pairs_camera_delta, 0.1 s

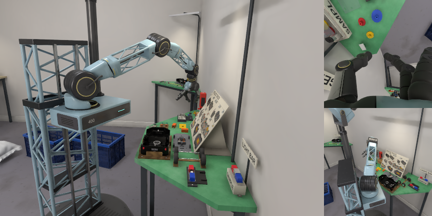R 251 -64 1818, 9 84 53, -91 -14 38, 32, tips 0 -29 176, 30 122 159, 0 26 178, -30 125 157. Camera 545, 2 -96 -28

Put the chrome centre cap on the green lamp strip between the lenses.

position x=+42 y=+33 z=+11 rotation rx=+0.5 ry=+0.4 rz=-0.3 grip=+1 thumb thumb_x=+0 thumb_y=-1 thumb_z=+0 index index_x=+0 index_y=+3 index_z=-3 middle middle_x=+0 middle_y=-1 middle_z=+0 ring ring_x=+0 ring_y=+0 ring_z=+0
